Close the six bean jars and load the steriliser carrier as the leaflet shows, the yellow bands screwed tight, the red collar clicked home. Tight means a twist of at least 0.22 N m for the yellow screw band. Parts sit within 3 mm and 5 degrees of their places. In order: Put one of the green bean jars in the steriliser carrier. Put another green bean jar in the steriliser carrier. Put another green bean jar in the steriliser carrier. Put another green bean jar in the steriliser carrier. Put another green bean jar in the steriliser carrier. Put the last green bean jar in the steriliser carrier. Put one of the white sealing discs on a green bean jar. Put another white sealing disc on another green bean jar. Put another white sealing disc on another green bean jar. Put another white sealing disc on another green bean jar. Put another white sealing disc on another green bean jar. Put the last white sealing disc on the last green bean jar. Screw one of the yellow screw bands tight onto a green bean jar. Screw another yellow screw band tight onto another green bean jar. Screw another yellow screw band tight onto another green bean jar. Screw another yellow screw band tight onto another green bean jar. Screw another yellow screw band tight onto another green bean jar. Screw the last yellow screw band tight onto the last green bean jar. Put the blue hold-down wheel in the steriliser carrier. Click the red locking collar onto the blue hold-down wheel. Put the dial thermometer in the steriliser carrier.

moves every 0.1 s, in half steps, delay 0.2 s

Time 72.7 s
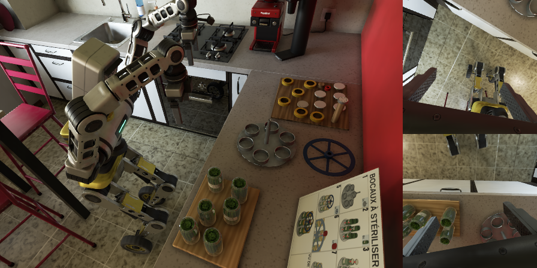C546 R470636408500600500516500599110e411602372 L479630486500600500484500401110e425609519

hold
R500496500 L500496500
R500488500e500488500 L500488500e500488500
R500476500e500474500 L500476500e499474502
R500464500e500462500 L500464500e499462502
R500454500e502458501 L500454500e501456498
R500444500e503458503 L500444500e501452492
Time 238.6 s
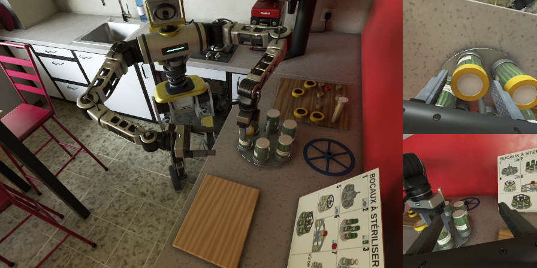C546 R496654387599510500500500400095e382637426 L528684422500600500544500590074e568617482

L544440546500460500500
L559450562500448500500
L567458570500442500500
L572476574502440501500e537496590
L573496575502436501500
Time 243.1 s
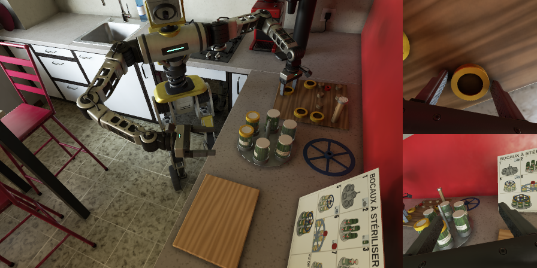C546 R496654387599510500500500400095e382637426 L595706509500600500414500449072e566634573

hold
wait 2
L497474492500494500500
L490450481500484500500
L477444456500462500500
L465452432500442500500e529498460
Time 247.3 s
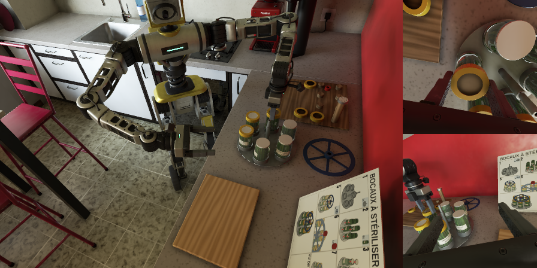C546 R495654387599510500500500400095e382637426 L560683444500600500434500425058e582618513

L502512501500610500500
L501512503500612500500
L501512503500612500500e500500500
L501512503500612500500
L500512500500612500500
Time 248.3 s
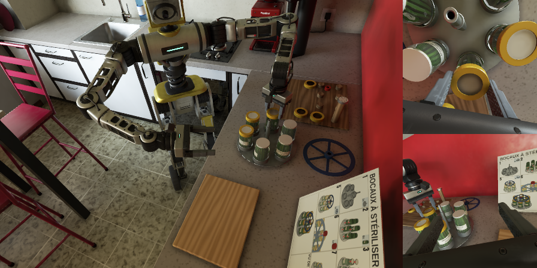C546 R495654387599510500500500400095e382637426 L560684444500600500451500587057e582618512

L501512503500610500500e500500504
L501512503500612500500
L499512502500612500500
L501512503500612500500
L501512503499612502500
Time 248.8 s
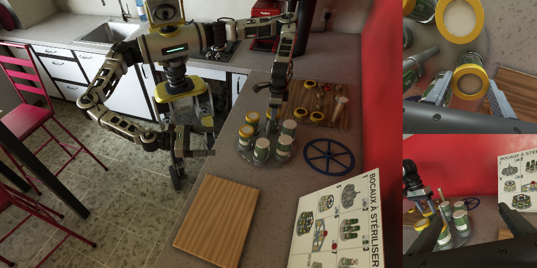C546 R495654387599510500500500400095e382637426 L560684444501600500547500588057e582618512

L501512503500612500500e500500500
L501512503500612500500e500498500
L501512503500604500500
L501512503502566501500
L501510503502526501500
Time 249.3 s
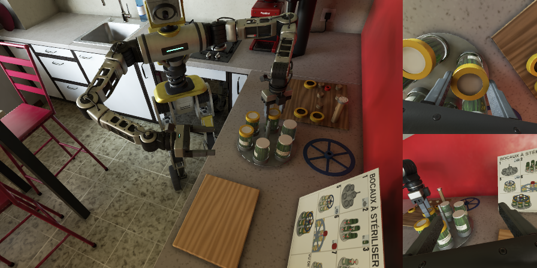C546 R495654387599510500500500400095e382637426 L560684444500600500600500507057e582618513

hold
hold
L501482503
L499452504500494500500
L488418504500456500500
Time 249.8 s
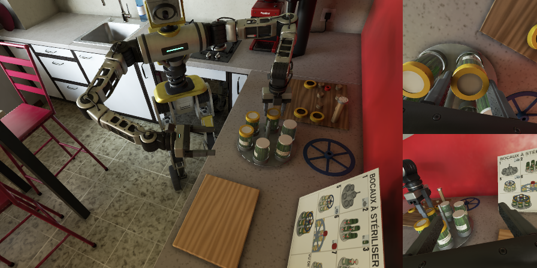C546 R495654387599510500500500400095e382637426 L560684445500600500599500488057e582619513

L477404508500414500500e497468503
L468400509500394500500e496464500
R502502505 L466406510500390500500e494466498
R517508526499494502500 L468420509500388500500e493468495
R535514553499490502500 L475438507500388500500
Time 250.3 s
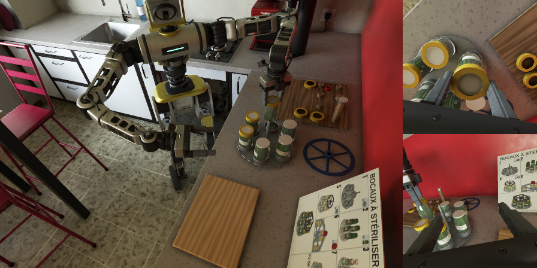C546 R496654387599510500500500400095e382637426 L555662446500600500588500547057e581611514

R552516575499486502500 L487466506502390501500
R558520586501482503500 L495488502500390500500
R561522589501480503500 L500498500500388500500e499494502
R560522591499482502500 L500500500500388500500
R559522588499482502500 L500498500500390500500
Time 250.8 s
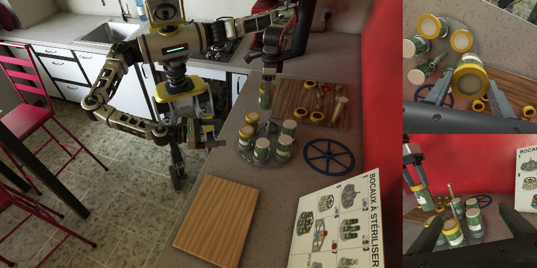C546 R507658403599512512512500401095e389639425 L551652448500600500506500600057e580608513

R559520588500482500500 L500498500500390500500e497490501
R559520588501482498500 L500498500500388500500
R561520589501482498500e557518503 L500498500500388500500
R562518583501484498500e562516506 L499498502500390500500
R565514574501486498500e567516510 L500498500500390500500
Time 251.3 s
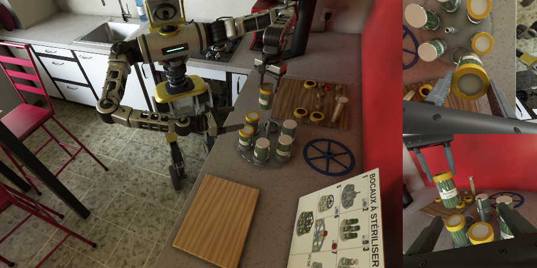C546 R523664427595512528528500404095e403644425 L551652448500600500418500557057e580606513

R567510559501490498500e570514513 L498498499500390500500
R569504543 L500498500500388500500
R571500533 L500498500500388500500
R572500529 L500498500500388500500e499492504
R567500527 L500498500500390500500
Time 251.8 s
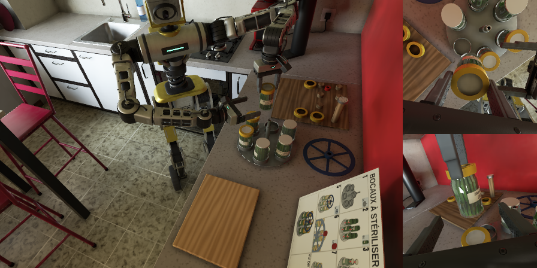C546 R541666443592511537537500407095e421647429 L551652448500600500408500460057e580605513

R556500522 L500498500500398500500
R533500513 L499498502500434500500
hold
L498498499500496500500
L498498499
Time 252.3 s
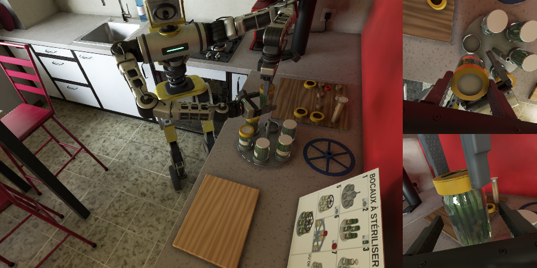C546 R555666449592511536537500407095e433647434 L551652448500600500465500406057e579604514

L500498500
R500500500500500500460
R500498500500500500460
R500498500500500500460
hold
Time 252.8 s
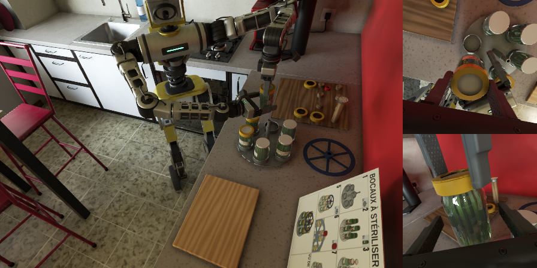C546 R555666449593511536536500407068e433647433 L551652448500600500465500406057e579604514

L499498502500506500500
L499498502500546500500e499498502
L500498500500588500500
R498500499 L498500499500608500500
L500500500500612500500e501504498
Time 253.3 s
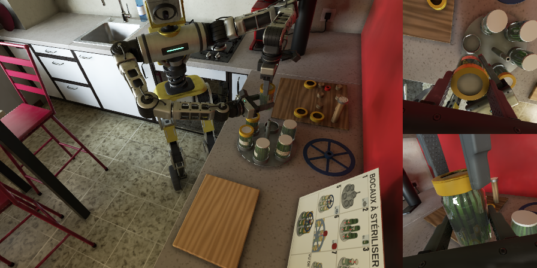C546 R555666449593511536537500407057e433647433 L551652448500600500445500417057e579604514

L499500502500614500500
L500498500500614500500
L500498500500614500500e502504501
R500500500 L500498500500612500500
L500498500498612499500
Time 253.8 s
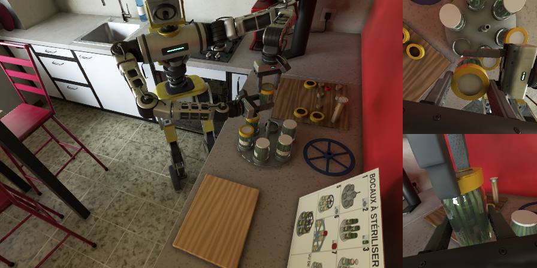C546 R555666449593511536536500407057e433647433 L551652448500600500400500504057e580606513

L500500500498614499500e502506501
L500498500498614499500
L500498500500612500500
L500498500500612500500e500502500
L500498500498614499500
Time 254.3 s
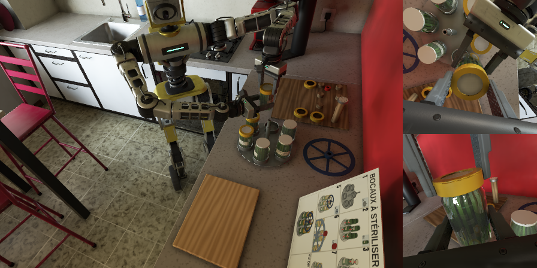C546 R555666449593511536536500407057e433647433 L551652448500600500462500592057e580608513

L500498500498614499500
L500498500497614501500e501502503
L500498500499612502500
L498498499498612499500
L498498499498614499500
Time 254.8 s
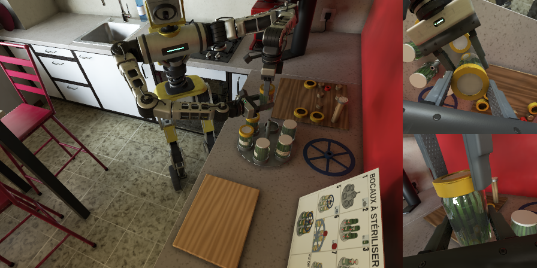C546 R555666449593511536536500407057e433647433 L551652448500600500560500580057e580608513

L500498500500606500500
L500498500499568502500
hold
L499498504500512500500
Le498492499
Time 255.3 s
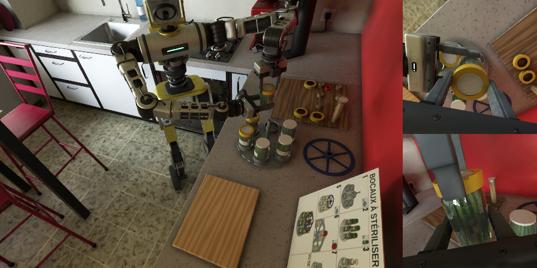C546 R555666449594511533534500406057e432648433 L552653447500600499597501525058e581610513

hold
hold
R499498502501492498538 L497498501
hold
hold
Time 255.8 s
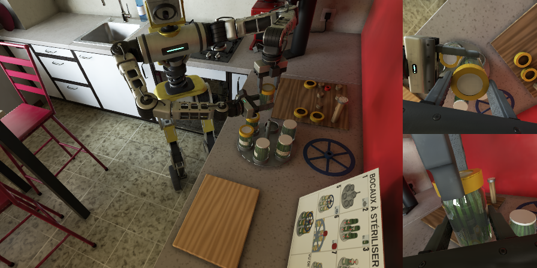C546 R555666449594511533534500406062e432648433 L551653448500600499597500524057e581610513

R499500502
R494500500 L502498501500494500500
R468500489 L500498500500460500500
R437500475 L503496499500426500500e498492499
R414500463 L518496492502408501500
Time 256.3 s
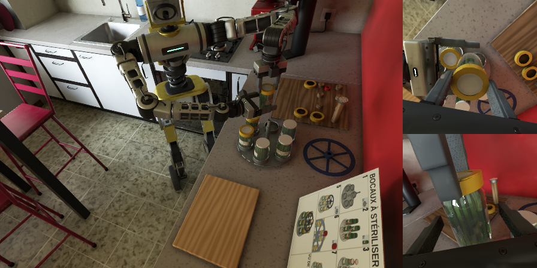C546 R552666448593510536536500407095e430648432 L551653448500600499595501532057e581610513

R403498457500500500500 L536496486502406501500
R406494445501504503500 L545500486501406498500
R420490437499508502500e419474481 L539498488501412498500e499494502
R452492459499506502500e452480490 L522498494500444500500
R483496484 L508496497
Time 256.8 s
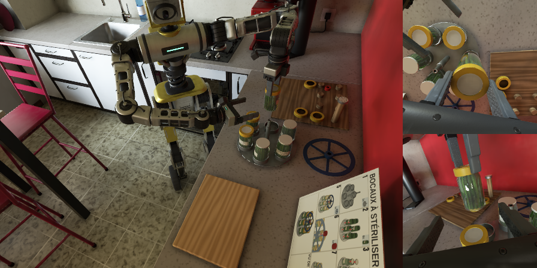C546 R529665435594511533533500406095e407645426 L560653445500600500540500592057e581609513

hold
R502500501 L500498500500500500500
hold
hold
hold
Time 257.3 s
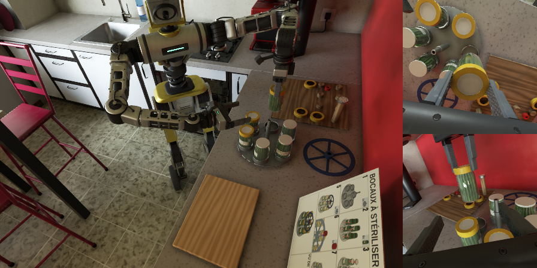C546 R527665433594512532532500405095e405644425 L561653445500600500531500595057e581609513

hold
R474492462500508500500 L497524501
R447482423499516502500 L497554501
R433478404499520502500 L497578501
R436478407499518502500 L500584500
R439480406500518500500 L501582503
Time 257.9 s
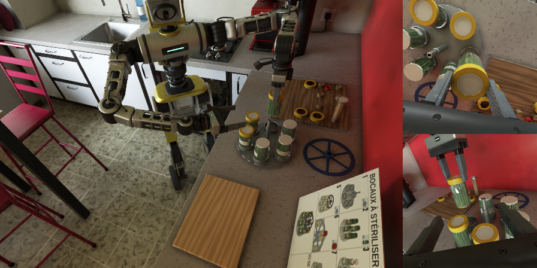C546 R516661418597513522522500402095e396641425 L560665445500600500531500595057e581612514

R437478404500520500500 L499570502
R434478407501520498500e457482504 L499554502e501508498
R437476410499520497500 L500540500
R446480420500516496500 L500532500
R457484435501512496500 L499530502
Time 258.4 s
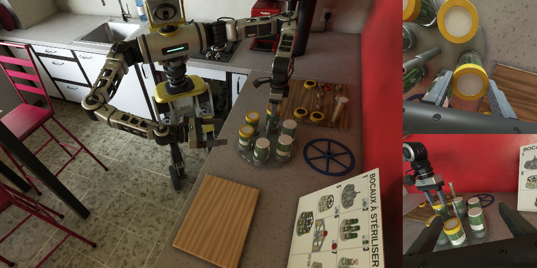C546 R501656395599512506506500400095e384637426 L560680445500600500531500595057e582616513

R476494464501508498500 L500516500
R492496488 L500504500
hold
hold
L499502502500500500516
hold
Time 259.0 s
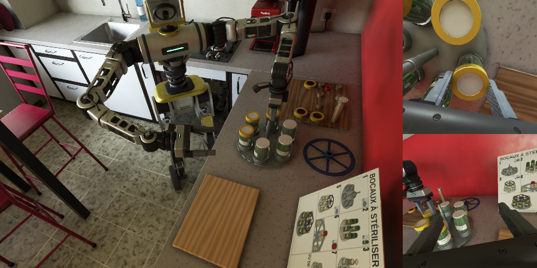C546 R496654387599510500500500400095e382637426 L560685445500600500531500595057e582618513

hold
hold
L502484501
L503456503500498500500
L517448517500496500500
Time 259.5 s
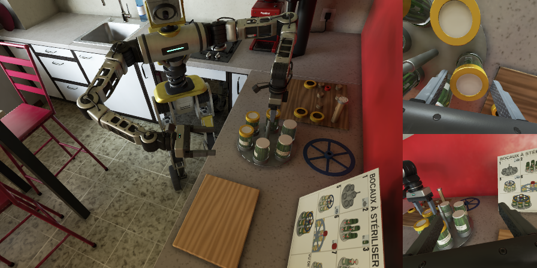C546 R496654387599510500500500400095e382637426 L561682445500600500531500595073e582618513

L539462544500492500500
L560482565500488500500
L570494578500484500500
L573506581500484500500
L573516581500484500500
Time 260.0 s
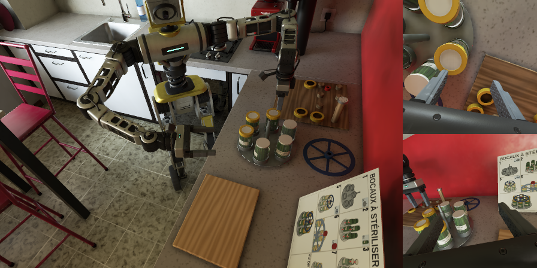C546 R496654387599510500500500400095e382637426 L572675457500600499523501597073e583620529

L575524582503484499500
L575528582503484499500
L573528581500484500500
L573528581500484500500e476528566
L573528581501484498500e477532553
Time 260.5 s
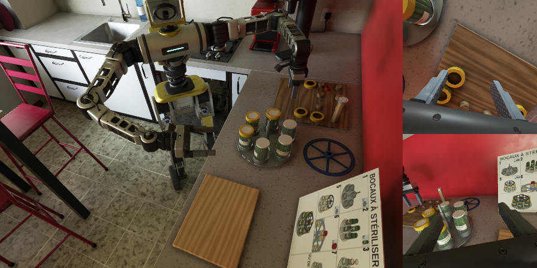C546 R496654387599510500500500400095e382637426 L591681479500600500508501600073e579627551

L573530581501484498500e477526547
L573528581500484500500
L573528581500484500500
L574528579501484498500
L573528581501484498500
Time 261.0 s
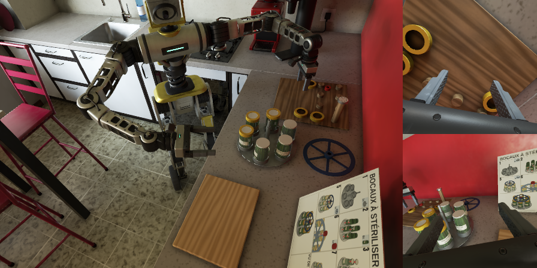C546 R496654387599510500500500400095e382637426 L612690503500600499492501600073e573633563

L567526574501484498500e490508513
L556522564500488500500e496510505
L537514541500492500500
L517506517
hold
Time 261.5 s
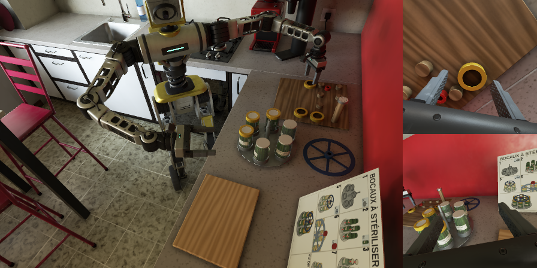C546 R496654387599510500500500400095e382637426 L626695519499600499481501598073e572634566

L500500500
hold
L500514500
L501538498
L503550499
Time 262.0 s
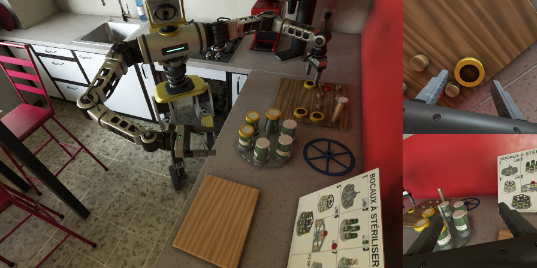C546 R496654387599510500500500400095e382637426 L627696519500600500481500598073e572634566

L502544501
L500528500
L500512500501500498500
hold
hold
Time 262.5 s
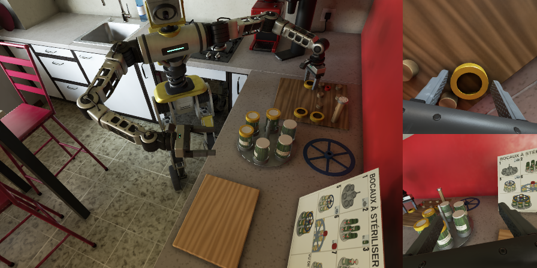C546 R496654387599510500500500400095e382637426 L627706519500600500481500598073e573634564

hold
L500500500500500500471
hold
hold
hold
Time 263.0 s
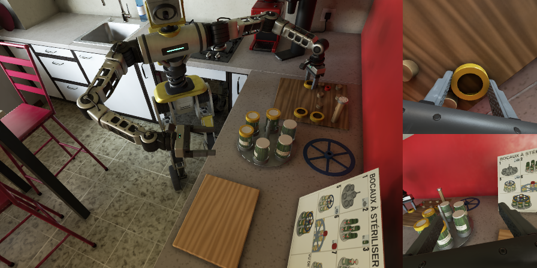C546 R496654387599510500500500400095e382637426 L627706519500600500481500598058e573634564

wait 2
L497470497500496500500
L492442488500488500500
L474440464500468500500e500502500
L456454439499446502500e502502494
L443464421499430502500e512496481
